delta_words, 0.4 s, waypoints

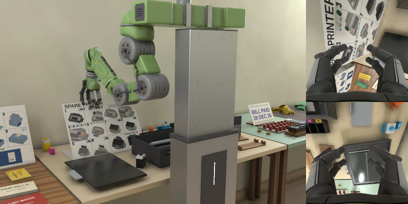R 217 368 1995, 0 100 0, -57 0 82, 59, tips 18 -37 146, 18 37 146, -18 36 146, -18 -37 147. L -321 299 1648, -14 97 22, 67 26 -70, 48, tips 19 32 146, 18 -32 146, -18 -32 146, -18 32 146. Base. Camera 567, 0 17 99, 100 0 0

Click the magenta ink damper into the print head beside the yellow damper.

R right 0 open 1t500500500i500500500m500500500r500500500 L left 117 up 41 near 13 tipaway 3 ccw 3 tipleft 1 close 1m500500500r500499500 B500500500
